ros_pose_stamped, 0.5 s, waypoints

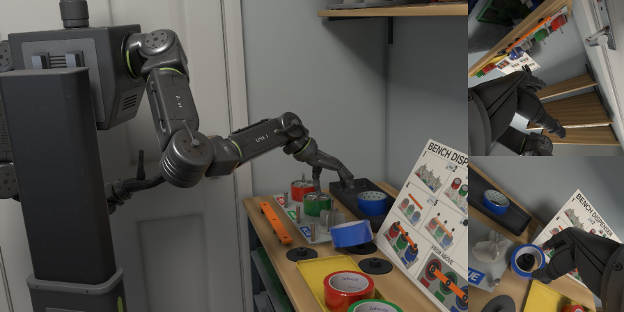R 161 -587 159, 2 -8 -100, 33 -94 9, 52, tips 13 10 106, 17 68 107, 3 80 106, -10 86 103, -24 83 88. L 251 -72 204, 28 -39 88, -1 91 41, 81, tips 13 10 103, 18 -89 104, 3 -90 105, -11 -90 102, -24 -88 86. Base. Camera -1088 -735 607, 92 29 -27, 28 -96 -7
right_pose: {position: {x: 0.1611, y: -0.5865, z: 0.1594}, orientation: {x: 0.985, y: 0.169, z: 0.004, w: 0.044}}
right_gripper: {position: 0.0517}
right_thumb: {thumb_x: 0.0129, thumb_y: 0.0096, thumb_z: 0.1059}
right_index: {index_x: 0.0171, index_y: 0.0676, index_z: 0.1071}
right_middle: {middle_x: 0.0031, middle_y: 0.0802, middle_z: 0.1060}
right_ring: {ring_x: -0.0102, ring_y: 0.0861, ring_z: 0.1029}
right_little: {little_x: -0.0237, little_y: 0.0833, little_z: 0.0883}
left_pose: {position: {x: 0.2505, y: -0.0719, z: 0.2042}, orientation: {x: 0.208, y: 0.137, z: 0.035, w: 0.968}}
left_gripper: {position: 0.0806}
left_thumb: {thumb_x: 0.0126, thumb_y: 0.0105, thumb_z: 0.1033}
left_index: {index_x: 0.0177, index_y: -0.0891, index_z: 0.1042}
left_middle: {middle_x: 0.0034, middle_y: -0.0896, middle_z: 0.1052}
left_ring: {ring_x: -0.0105, ring_y: -0.0901, ring_z: 0.1021}
left_little: {little_x: -0.0236, little_y: -0.0879, little_z: 0.0857}
base: {forward: 0.0000, left: 0.0000, turn_left: 0.000}

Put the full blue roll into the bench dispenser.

right_pose: {position: {x: 0.2104, y: -0.5813, z: 0.1615}, orientation: {x: 0.963, y: 0.267, z: 0.010, w: 0.042}}
right_gripper: {position: 0.0806}
right_thumb: {thumb_x: 0.0122, thumb_y: -0.0083, thumb_z: 0.1038}
right_index: {index_x: 0.0181, index_y: 0.0863, index_z: 0.1048}
right_middle: {middle_x: 0.0031, middle_y: 0.0869, middle_z: 0.1049}
right_ring: {ring_x: -0.0103, ring_y: 0.0871, ring_z: 0.1018}
right_little: {little_x: -0.0237, little_y: 0.0855, little_z: 0.0872}
left_pose: {position: {x: 0.2509, y: -0.0720, z: 0.2041}, orientation: {x: 0.210, y: 0.139, z: 0.034, w: 0.967}}
left_thumb: {thumb_x: 0.0126, thumb_y: 0.0103, thumb_z: 0.1033}
base: {forward: 0.0001, left: 0.0001, turn_left: 0.001}
